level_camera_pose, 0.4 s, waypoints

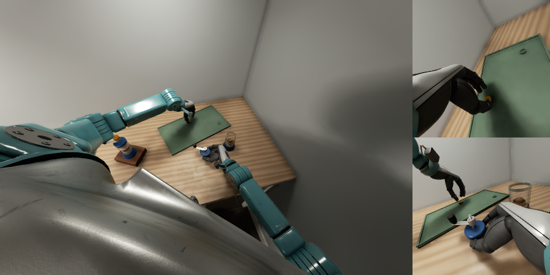R 2 589 334, -77 58 28, 35 0 94, 21, tips 14 21 124, 14 69 125, 6 45 63. L -93 553 542, 0 100 0, -35 0 -94, 31, tips 15 -24 124, 24 -69 125, 6 -70 125. Base. Head 30 54. Camera 605, 0 81 59, 100 0 0
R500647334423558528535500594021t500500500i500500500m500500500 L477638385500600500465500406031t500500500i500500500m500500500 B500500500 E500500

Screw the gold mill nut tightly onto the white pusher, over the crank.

R500647334423558528535500594006t500524494i504477492 L475645386500600500465500406032i500499500m500499500
